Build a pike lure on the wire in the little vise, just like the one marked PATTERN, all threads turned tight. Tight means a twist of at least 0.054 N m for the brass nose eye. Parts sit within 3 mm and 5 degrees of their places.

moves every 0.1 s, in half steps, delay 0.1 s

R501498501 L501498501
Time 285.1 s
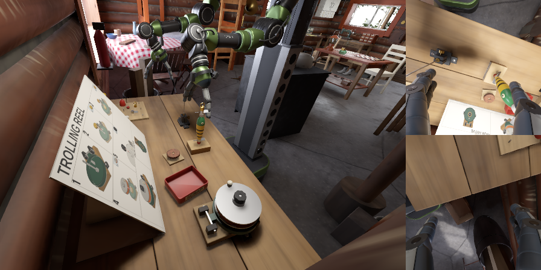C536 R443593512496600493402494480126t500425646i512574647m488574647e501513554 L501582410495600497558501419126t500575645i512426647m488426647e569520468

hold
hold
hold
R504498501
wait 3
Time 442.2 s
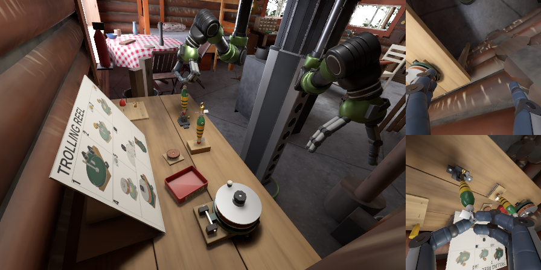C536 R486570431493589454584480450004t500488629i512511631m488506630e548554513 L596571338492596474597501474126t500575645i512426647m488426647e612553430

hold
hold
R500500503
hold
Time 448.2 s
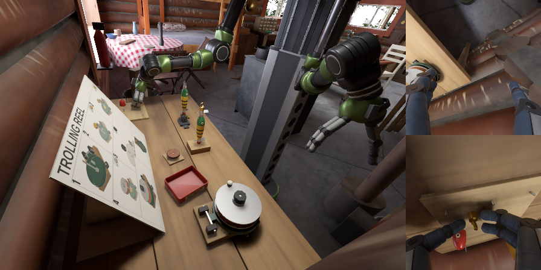C536 R420615458466588467540482410023t500480630i512519631m488519631e522549500 L596571338492596474597501474126t500575645i512426647m488426647e613553430

Rt500505500i500494500m500495500
R501502501t500505500i500494499m500495500
Rt500505500i500494499m500495500
Rt500505500i500494500m500495500
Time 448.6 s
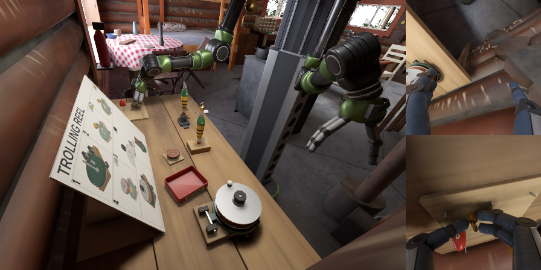C536 R421615458466588467540482410011t500485629i512513631m488514631e522549500 L596571338492596474597501474126t500575645i512426647m488426647e613553430

R501502501t500499500i500499500m500495500
Rm500495500
Ri500501500m500495500
Rt500501500i500499500m500497500
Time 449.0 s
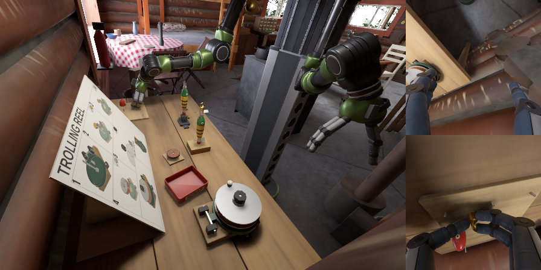C536 R421615458466588467540482410007t500486629i512512631m488508631e522549500 L596571338492596474597501474126t500575645i512426647m488426647e613553430

Rt500503499i500498499m500500499
R501500501t500504499i500497499m500500499
R501494501
R501482501i500496499m500499499
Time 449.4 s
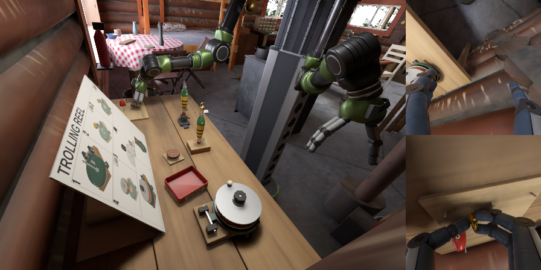C536 R421615458466588467540482410005t500488629i512512630m488507630e522549500 L596571338492596474597501474126t500575645i512426647m488426647e613553430

R507462499500498500500t500502499
R517442494500494500500t500501500i500497499m500501500
R541430485500488500500
R565424475500480500500m500501500
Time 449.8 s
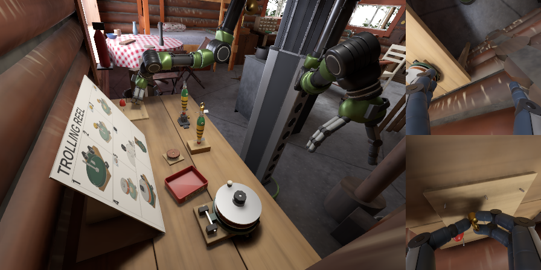C536 R423607457467588466542482411005t500487629i512512631m488507630e525550501 L596571338492596474597501474126t500575645i512426647m488426647e613553430

R585422467500476500500t500501499
R594420464500472500500
R596420461500472500500t500502499m500499500
R596420461500472500500i500496498
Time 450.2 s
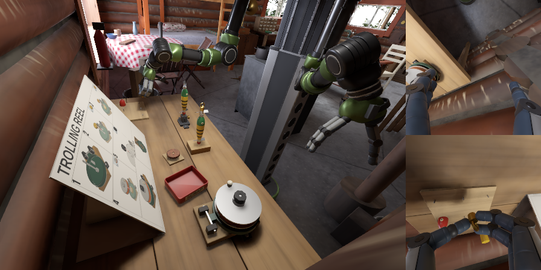C536 R436596452471588463553482417006t500487629i512512631m488507630e533552504 L596571338492596474597501474126t500575645i512426647m488426647e613553430

R596420461500472500500t500503499
R596420461499472499500
R596420461499470499500m500499499
R595420462499470499500
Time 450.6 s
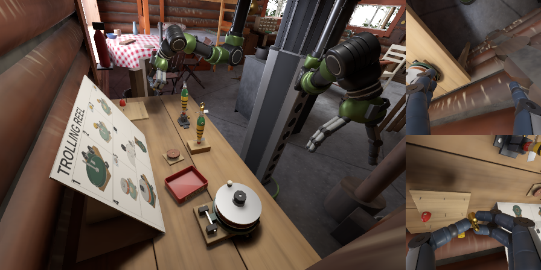C536 R452583445477588459566483426005t500488629i512512631m488507630e540553507 L596571338492596474597501474126t500575645i512426647m488426647e613553430

R596420464501470499500
R595420462501472499500
R595422462499472499500
R592428462499474499500
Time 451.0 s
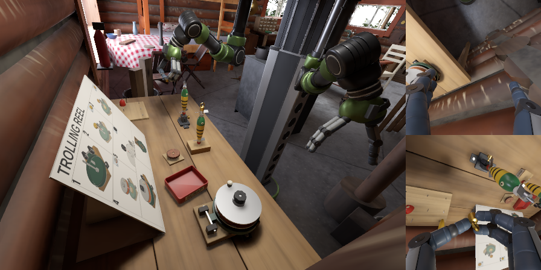C536 R470568438485588456578483440004t500488629i512512631m488506629e544553509 L596571338492596474597501474126t500575645i512426647m488426647e612553430

R586448465499478499500
R577472469499484499500
R558494476499490499500
R540506486t500502499
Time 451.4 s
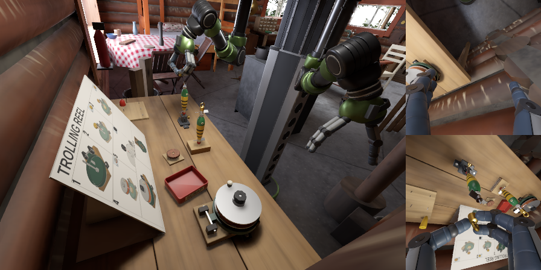C536 R482561433490588454584483448004t500488629i512512631m488506629e545553509 L596571338492596474597501474126t500575645i512426647m488426647e612553430

R521506493t500501500m500500501
R510504499500498500500
Rt500501499
hold
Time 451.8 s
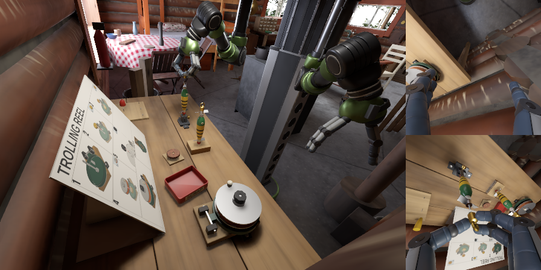C536 R486562431491588454584482449005t500487630i512512631m488506630e547554511 L596571338492596474597501474126t500575645i512426647m488426647e612553430

hold
hold
hold
R501500501500500497500
R500504503500500494500
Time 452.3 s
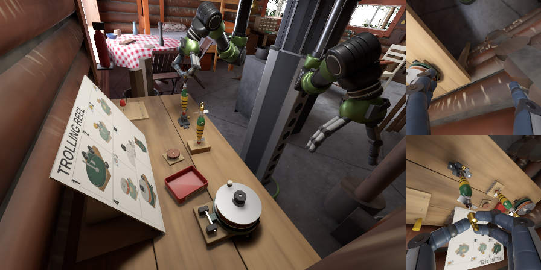C536 R486563431491588454584482449005t500487629i512511631m488506630e547554511 L596571338492596474597501474126t500575645i512426647m488426647e612553430

R500506503501500493500
R500510503500500492500
R500510503500500492500
R500512503501500493500
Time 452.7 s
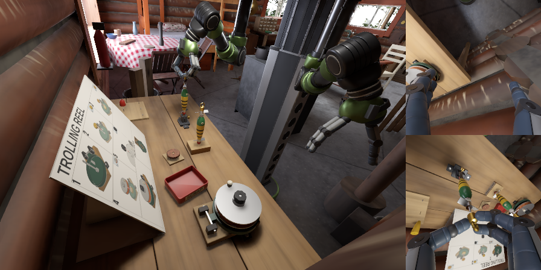C536 R486564431495589454584478449005t500487629i512511631m488506630e546554510 L596571338492596474597501474126t500575645i512426647m488426647e612553430

R500512503
R501512501
R501512501
R501512501
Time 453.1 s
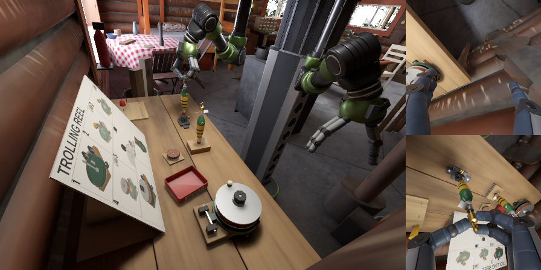C536 R486566431497589455583477449005t500487629i512511631m488506630e546554510 L596571338492596474597501474126t500575645i512426647m488426647e613553430

R501510501
hold
hold
hold
Rt500501500i500499500
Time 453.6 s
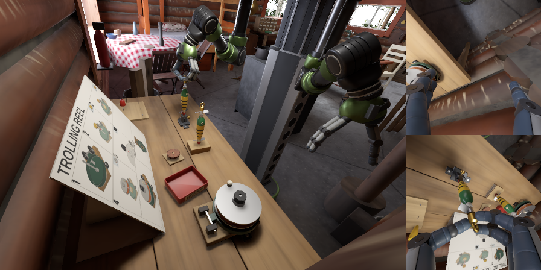C536 R486568431497589455583477449005t500487629i512512631m488506630e546554510 L596571338492596474597501474126t500575645i512426647m488426647e612553430

Rt500500501i500500501
Rt500498500i500501500m500502500
Rt500497500i500503500m500503500
Rt500496499i500504499m500505500
Rt500492500i500508499m500512500
Rt500494500i500507500m500512501
hold
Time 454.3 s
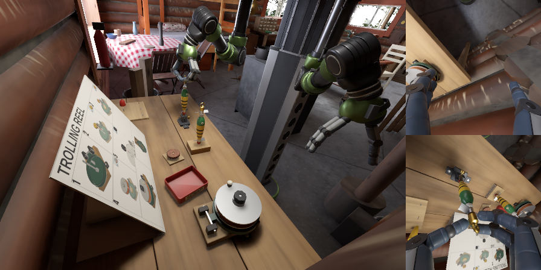C536 R486568431497589455583477449018t500481629i512517630m488513630e546554510 L596571338492596474597501474126t500575645i512426647m488426647e612553430

Rt500498500
hold
Rm500501500
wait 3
R501494501
R503486503
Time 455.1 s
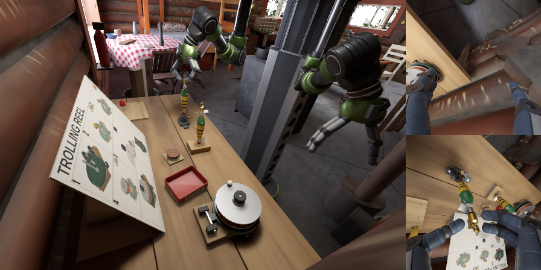C536 R486568431497589455583477449026t500478629i512521631m488521631e546554510 L596571338492596474597501474126t500575645i512426647m488426647e612553430

R501482504499494501500
R501480504500486503500
R500484506500476506500
R499486507501466507500
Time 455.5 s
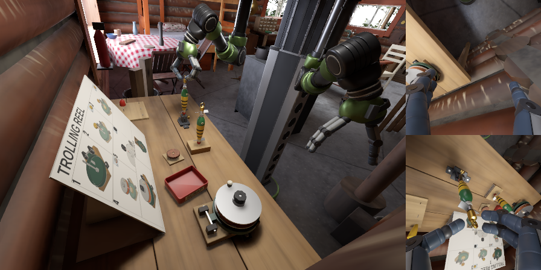C536 R486565432498589455586478453026t500478629i512521631m488521631e546554510 L596571338492596474597501474126t500575645i512426647m488426647e612553430

R499490510500460508500
R499492510500458508500
R501494510500456508500
R500496508500456508500
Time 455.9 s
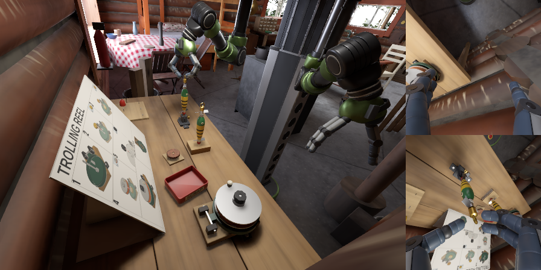C536 R486564433504589455595482474026t500478629i512521631m488521631e547554512 L596571338492596474597501474126t500575645i512426647m488426647e612553430

R500498508500456508500
R500498508500456508500
R500498508499456510500
R500498508499456510500
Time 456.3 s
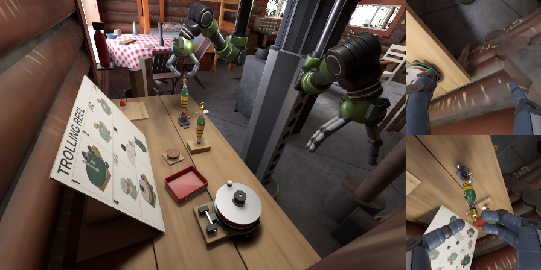C536 R486563434511590457599486496026t500478629i512521631m488521631e547554512 L596571338492596474597501474126t500575645i512426647m488426647e612553430

R500500508500456511500
R501500510501456510500
R501500510500456508500
R500498508500456508500
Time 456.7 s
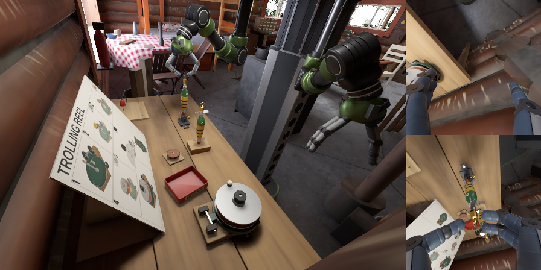C536 R486563435517591462597493524026t500478629i512521631m488521631e548554513 L596571338492596474597501474126t500575645i512426647m488426647e612553430

R500498508500456508500
R500498508500458508500
R501498507500460508500
R501498507500466508500
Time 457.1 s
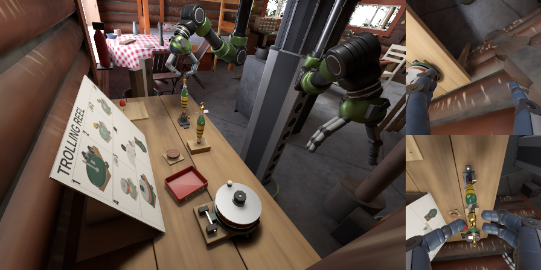C536 R486563437521592467588497548026t500478629i512521631m488521631e547554512 L596571338492596474597501474126t500575645i512426647m488426647e612553430

R500500506500472506500
R501500504500480503500
R503502506
R506504506500494500500
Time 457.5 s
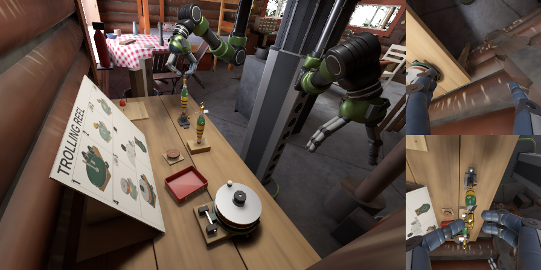C536 R486563437523593470579500561026t500478629i512521631m488521631e546554511 L596571338492596474597501474126t500575645i512426647m488426647e613553430

R513506507
R518504507
R527502510
R534500514
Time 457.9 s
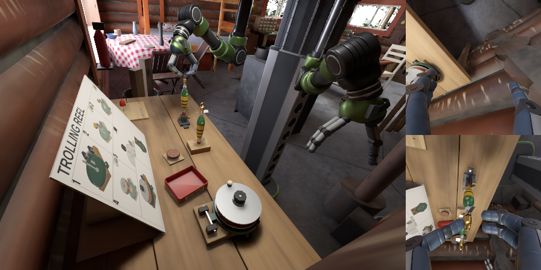C536 R487564438524593471578499562026t500478629i512521631m488521631e548554513 L596571338492596474597501474126t500575645i512426647m488426647e612553430

R520498506
R487500487
R475498463
R492498443
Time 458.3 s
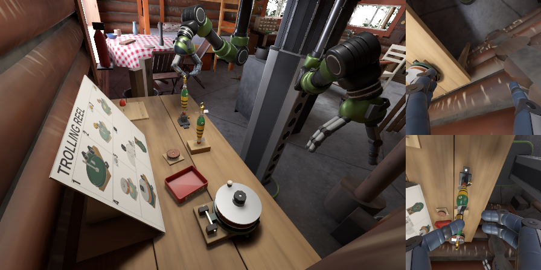C536 R489564438524593471578500562026t500478629i512521631m488521631e547554513 L596570338492596474597501474126t500575645i512426647m488426647e612553430

R519498453
R537500483
R525498511
R498498524
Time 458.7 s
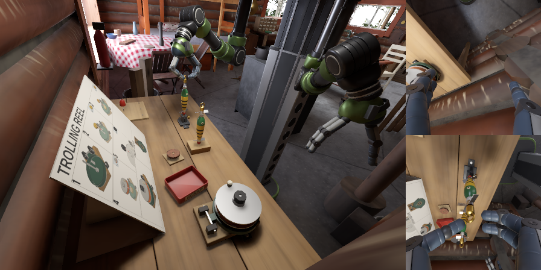C536 R490565431524593471578499562026t500478629i512521631m488521631e546554511 L596571338492596474597501474126t500575645i512426647m488426647e612553430

R480500528
R479500532
R494500537
R515500538t500502500
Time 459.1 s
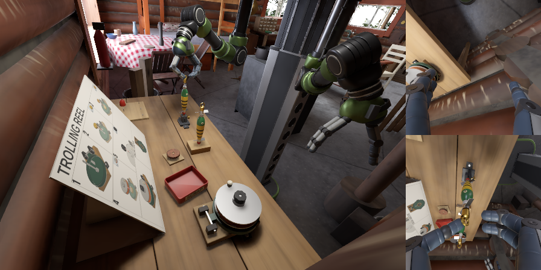C536 R489564435524593471578500562028t500476630i512521631m488521631e547554512 L596571338492596474597501474126t500575645i512426647m488426647e613553430

R514498523
R489498494t500503499
R476498464
R492500443
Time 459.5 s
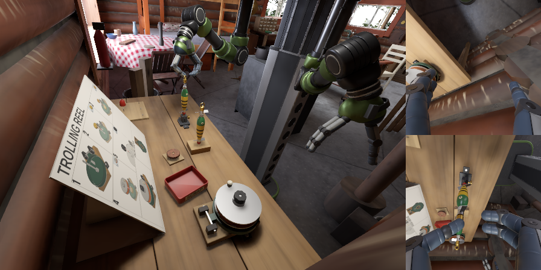C536 R490564439524593471578499562026t500478630i512521631m488521631e549554514 L596570338492596474596501474126t500575645i512426647m488426647e612553430

R517500452t500499500
R535500485
R525498511
R500498525
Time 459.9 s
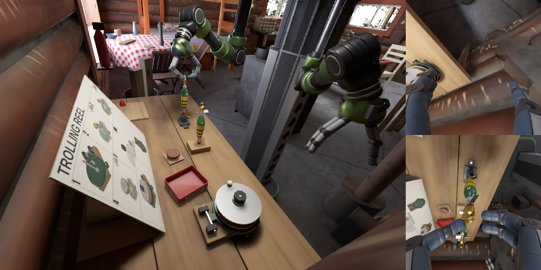C536 R490565431524593471578499562026t500478629i512521631m488521631e546554511 L596571338492596474597501474126t500575645i512426647m488426647e612553430

R481500527
R479500532t500501500
R494500537
R515500538
